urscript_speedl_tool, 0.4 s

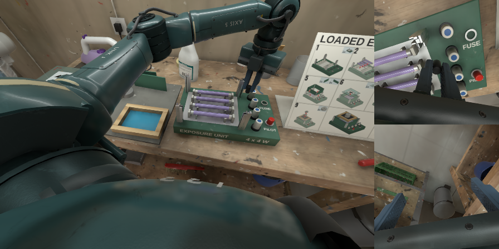R 449 263 -81, 1 100 0, -42 1 91, 110. L 209 301 418, 0 100 0, 77 0 -64, 14. Base. Head 36 50. Camera 426, 0 77 64, 100 0 0

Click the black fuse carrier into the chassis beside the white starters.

speedl(in_tool([0.000, 0.000, 0.000, 0.00, 0.00, 0.00]), a=5) # right
rq_move(0) # right
speedl(in_tool([0.110, 0.124, 0.064, 0.00, 0.01, -0.03]), a=5) # left
rq_move(254) # left
set_base([0.000, 0.000, 0.000])
set_head([0.00, 0.00])
